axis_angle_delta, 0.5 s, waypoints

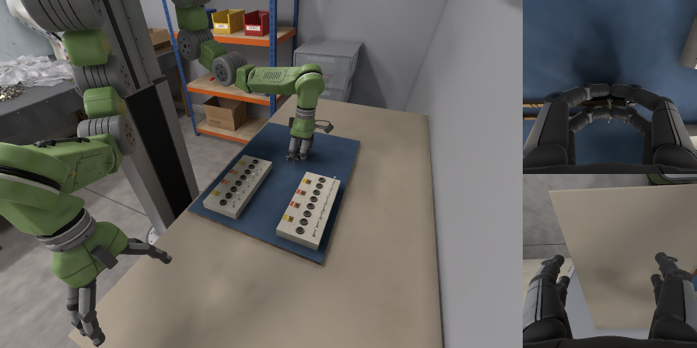R 403 -502 91, 18 0 -98, 0 100 0, 126, tips 18 -74 147, 18 74 147, -18 74 147, -18 -74 147. L 520 92 15, 0 -7 -100, 2 -100 7, 0, tips 18 7 131, 18 -8 131, -18 -8 131, -18 8 131. Base. Camera 708 -557 516, -35 67 -66, 90 44 -3

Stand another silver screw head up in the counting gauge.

right position: 0.0 0.0 0.0; rotation: 0.00 0.87 0.50 0.4
left position: -0.3 -1.0 3.3; rotation: 0.04 -0.99 -0.17 12.0; thumb: 0.0 -0.1 -0.2; index: 0.0 0.3 -0.2; middle: 0.0 0.4 -0.2; ring: 0.0 -0.4 -0.2
base: 0.0 0.1 0.0
